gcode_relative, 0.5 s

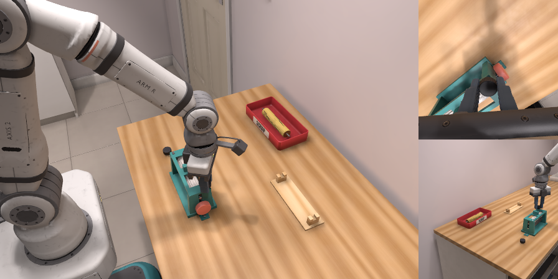R 436 -78 106, 0 1 -100, -60 -80 0, 26. Base. Camera 258 -594 750, 26 69 -68, 91 -41 -7

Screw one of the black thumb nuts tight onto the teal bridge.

G91 G1 X0.3 Y0.2 Z0.1 A0.1 B0.0 C-36.1 S0.0
